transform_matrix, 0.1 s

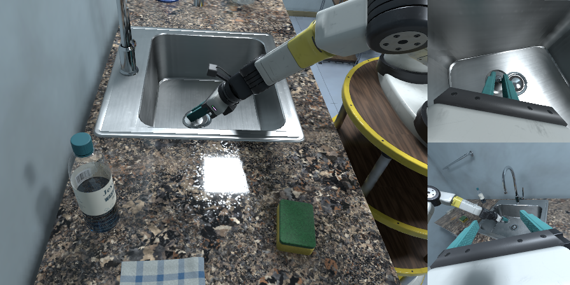R 381 -268 1216, 76 56 -33, 56 -82 -9, 110. L 727 -24 823, 57 -30 -76, -47 -88 0, 19. Camera 750 747 1486, -8 -70 -71, -100 4 8
right matrix: 0.321 0.562 0.762 0.381 0.121 -0.823 0.556 -0.268 0.939 -0.086 -0.332 1.216; gripper: 0.110
left matrix: 0.675 -0.469 0.570 0.727 -0.358 -0.883 -0.303 -0.024 0.646 0.000 -0.764 0.823; gripper: 0.019

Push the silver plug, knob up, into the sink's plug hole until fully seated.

right matrix: 0.320 0.562 0.763 0.381 0.121 -0.823 0.555 -0.268 0.940 -0.085 -0.331 1.216
left matrix: 0.674 -0.470 0.570 0.723 -0.357 -0.883 -0.306 -0.027 0.647 0.003 -0.763 0.814; gripper: 0.000
